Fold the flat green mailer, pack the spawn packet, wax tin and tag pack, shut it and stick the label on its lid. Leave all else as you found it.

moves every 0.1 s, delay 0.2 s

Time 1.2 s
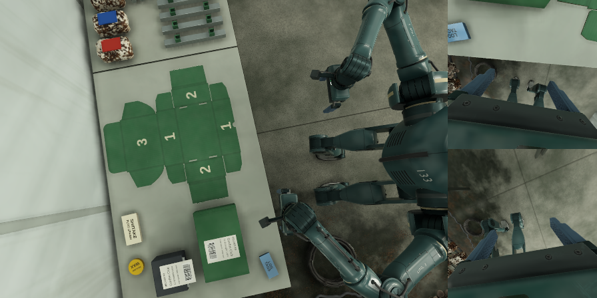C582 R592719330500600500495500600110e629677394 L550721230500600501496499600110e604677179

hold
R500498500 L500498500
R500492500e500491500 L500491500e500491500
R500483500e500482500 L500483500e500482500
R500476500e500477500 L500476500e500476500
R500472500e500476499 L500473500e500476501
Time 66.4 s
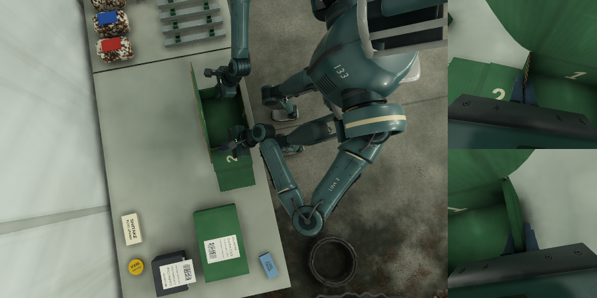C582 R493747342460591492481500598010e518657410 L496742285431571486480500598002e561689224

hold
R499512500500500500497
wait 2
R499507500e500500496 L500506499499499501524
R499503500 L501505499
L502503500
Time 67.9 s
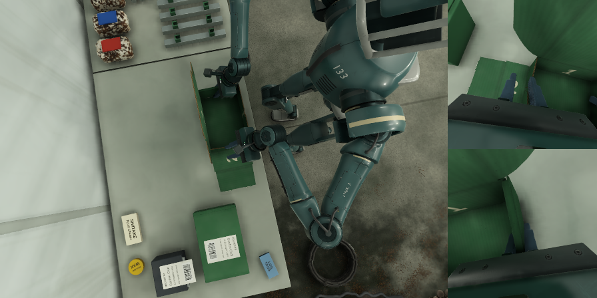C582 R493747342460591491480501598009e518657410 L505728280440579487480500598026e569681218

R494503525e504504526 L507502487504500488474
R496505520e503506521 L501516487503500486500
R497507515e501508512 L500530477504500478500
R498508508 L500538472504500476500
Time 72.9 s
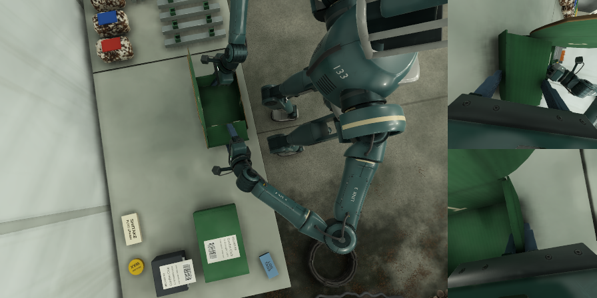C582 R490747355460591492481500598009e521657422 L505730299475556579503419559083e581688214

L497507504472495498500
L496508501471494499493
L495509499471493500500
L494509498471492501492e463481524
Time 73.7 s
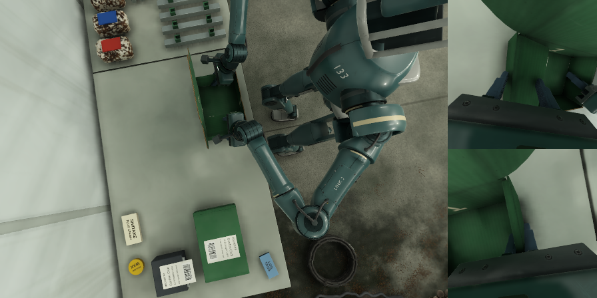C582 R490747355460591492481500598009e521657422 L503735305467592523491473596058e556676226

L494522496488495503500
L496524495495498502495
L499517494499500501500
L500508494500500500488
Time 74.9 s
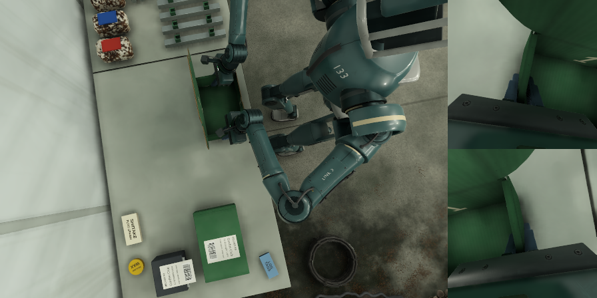C582 R490747354460591492481500598009e521657422 L501745299460591494482498598014e548677234

hold
hold
hold
L499503499
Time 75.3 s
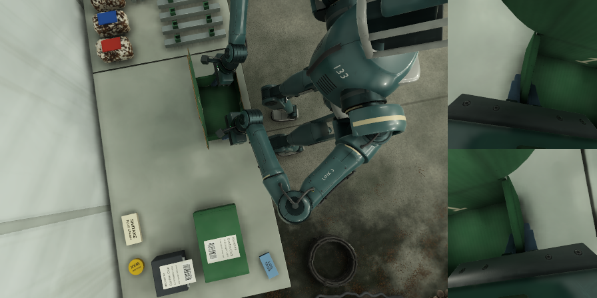C582 R490747354460591492481500598009e521657422 L501745299460591493481499598009e548677234

L499506499
L499510499499500500504
L499514499
L499517499500500499496
L499511499500500500494
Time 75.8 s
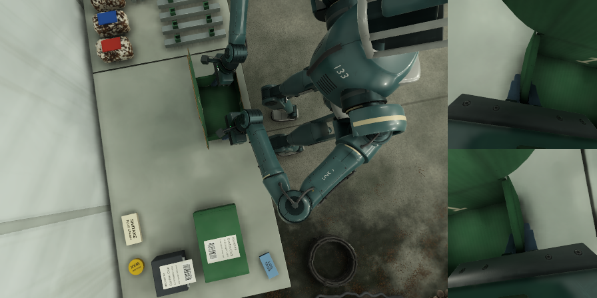C582 R490747354460591492481500598009e520657422 L501747299460591492481500598013e548677234

L499511498
hold
L499511498500500500497
hold
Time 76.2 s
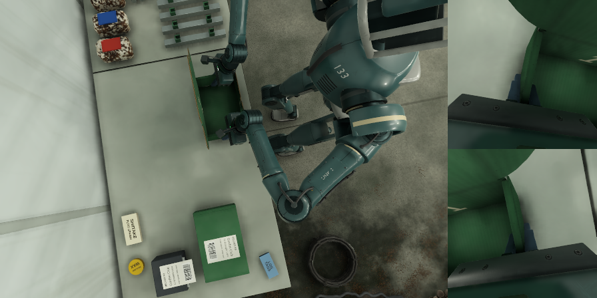C582 R490747354460591492481500598009e520657422 L501747299460591493481500598010e548678234

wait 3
R499505502 L498507498
R498503500 L497503497
R493502491 L492502488
R487502481 L486502478
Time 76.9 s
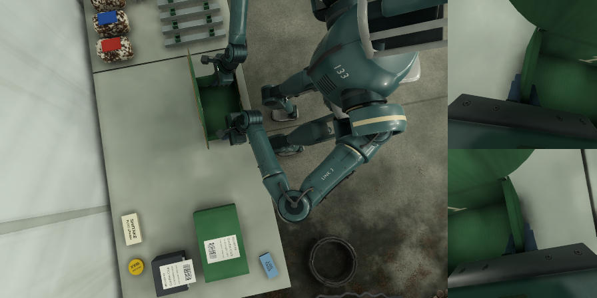C582 R490747354460591492481500598009e521657422 L501747299460591493481499598009e548678234

R483502475 L484502472
R483502475 L484502472
R483502475 L483502473
R483501475 L483502472
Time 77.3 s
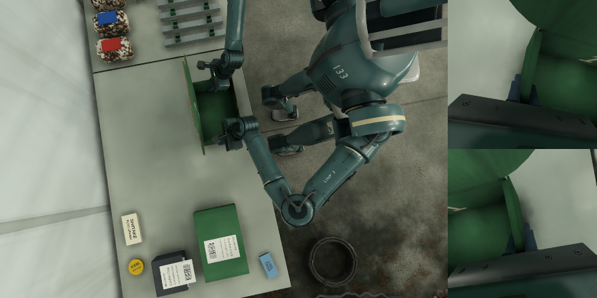C582 R486747348461592492481500598009e519659416 L497747292460591493482499598009e551678231

R482501475 L483502472
R482501475 L483502472e507497493
R482501475 L484502472e507495496
R484501476 L485502473e506499495
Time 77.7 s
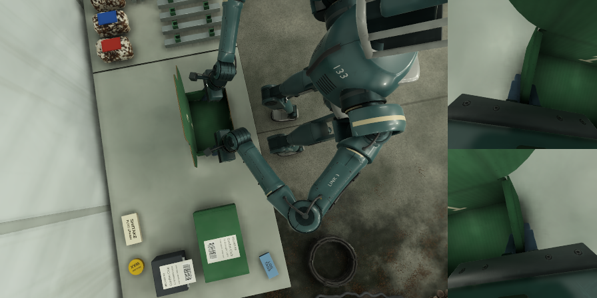C582 R480747338461592492481500598009e517662406 L490747282460591493482499598009e555677227

R489501485 L490502482e504502497
hold
R498501500 L499502497
hold
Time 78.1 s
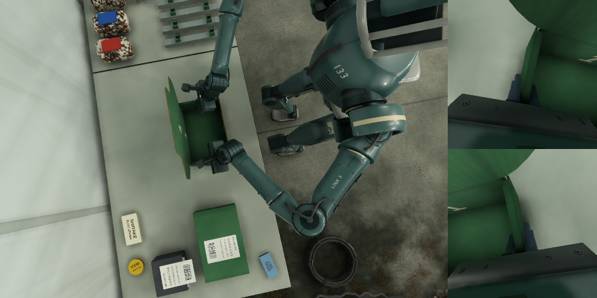C582 R474747329462592492481500598009e516665398 L484747273460591493482499598009e558677225

R498501501500500502521 L499501498499499500521
R498499501 L499500498
R498498501 L499498498
R499497500 L499497500
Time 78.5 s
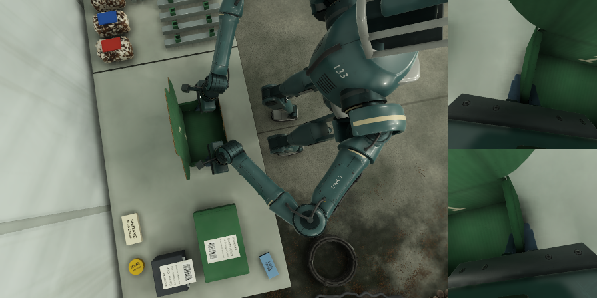C582 R474747329461592492481500598012e516665397 L484747273460591493482500598010e558676225

R501493500 L501493501
R511477502 L510477503
R521460504 L520462504
R528451506 L525453504
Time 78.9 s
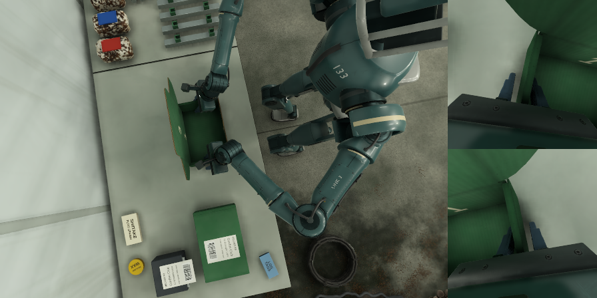C582 R474746329460591492481500598030e516663398 L484746272460591492481500598030e558676225

R528455512500500499500e512466520 L524455501501498500500
R527468530501501495500 L514467491503488499500
R526480548502502490500 L504481479506476497500e508490497
R525489560502503488500 L495492470508468496500e503495499
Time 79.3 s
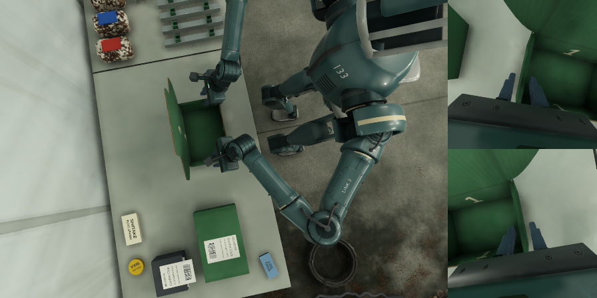C582 R484728332460591492481500598030e520651405 L493729273460591492480500598030e564670221

R525493563502503488500 L491497466508465497500e502498499
R525494564502503488500 L490499465508464497500
R524495564502502487500 L490499465508464497500
R523494564502502487500 L490498466508465497500
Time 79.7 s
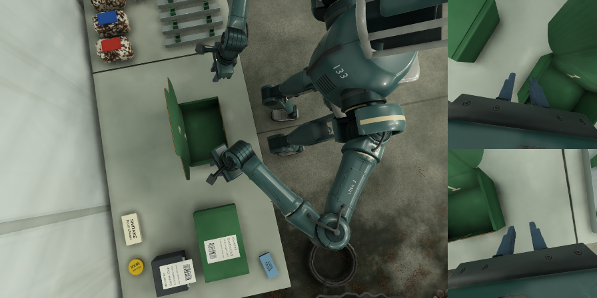C582 R494721354472596495484500599030e526646426 L493723263468594487443492582030e567668220

R524494564502503487500e534509551 L491499465507465497500
R525494564502503487500e537512547 L491498466507465497500
R523495560502502488500e537514541 L490498466508465497500
R515497538 L490498466508465497500
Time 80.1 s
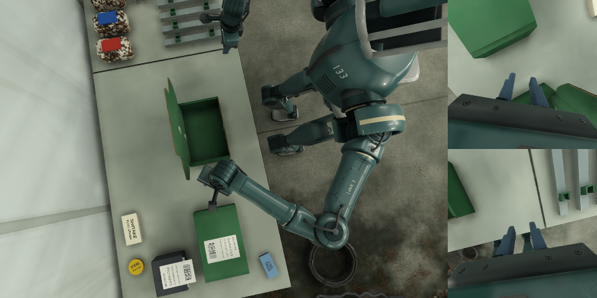C582 R503719377487599497486501599030e539649449 L489723250479597485413488548030e566668220

R506499515501501497500 L490498467508465497500
L490498467507465497500
L490499467507465498500
L489498467507465498500
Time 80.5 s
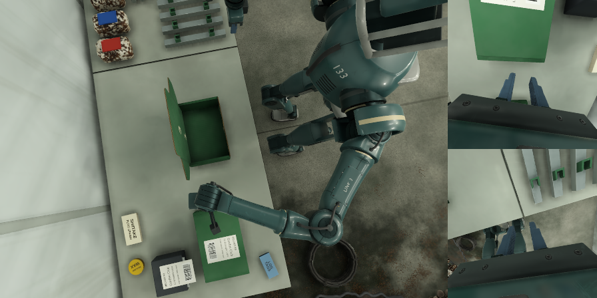C582 R511717397499600499489501599030e549653461 L485722234492599490401491491030e562669223

L490498469507468498500
L493499481505479498500
L498500492
L500499499
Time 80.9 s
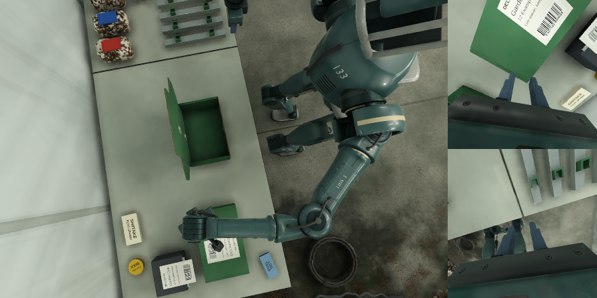C582 R510717397499600500490500599030e549653461 L480721221499600499417499444030e556669227

hold
hold
B501503498
B502507494
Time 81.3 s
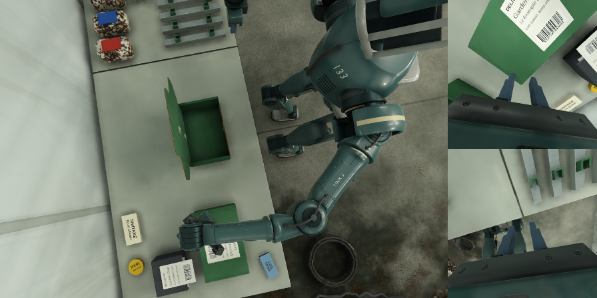C582 R510717397500600500490500599030e549653461 L480721219500600500421501438030e554670229

B503513489
B504519485
B505524482
B506528479
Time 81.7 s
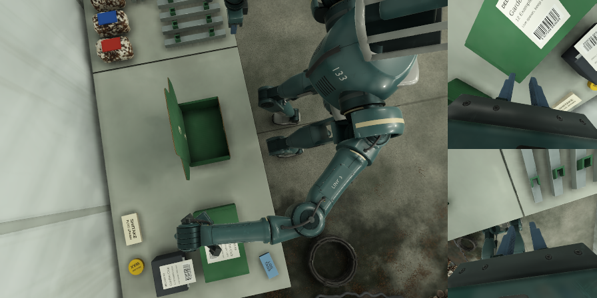C582 R511717396500600500491500600030e550653459 L478721219500600500420500440030e552670227

B507531475
B508534472
B509536471
B510538470
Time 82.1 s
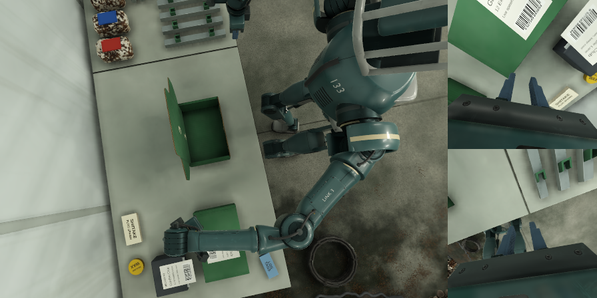C582 R513717390499600500497500600030e556653451 L469721216500600500417500445030e544670219

B510538470
B509537470
B508536471
B508535473
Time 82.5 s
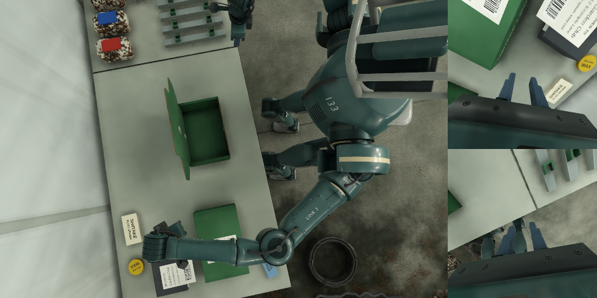C582 R514717383499600500506500600030e563653440 L455721212500600500412500452030e530670210

B508532475
B507528478
B506524481
B504519484
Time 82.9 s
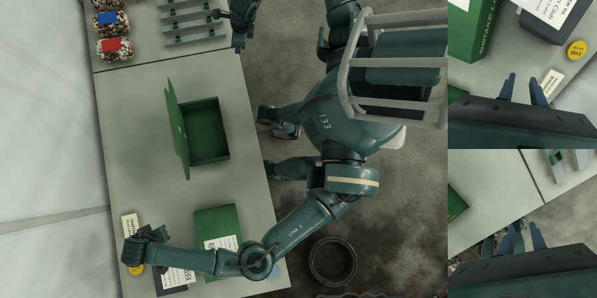C582 R515717375499600500514500599030e568653428 L443721210500600500409500459030e518670202

B503514488
B502509493
hold
hold
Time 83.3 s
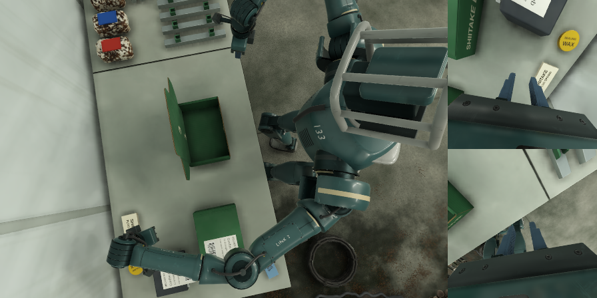C582 R516717372499600500518500598030e571653422 L436721210500600500407500464030e510670198

B500501499
B500502498
B501504497
B501504497
